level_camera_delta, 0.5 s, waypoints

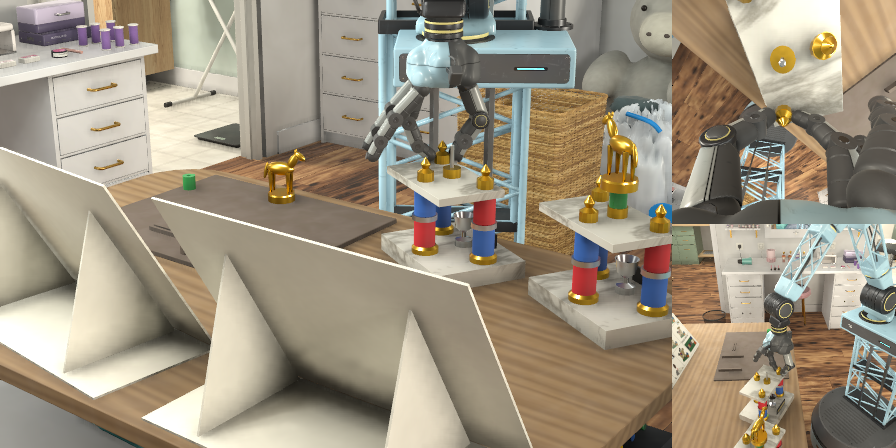R 161 491 1714, 0 100 0, -100 0 -6, 19, tips 0 -23 175, 30 112 166, 0 20 177, -30 114 166. Camera 659, -1 34 94, 100 2 0

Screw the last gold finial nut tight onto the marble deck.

R501500500500611500485t500510497i500486508m500483494r500486508
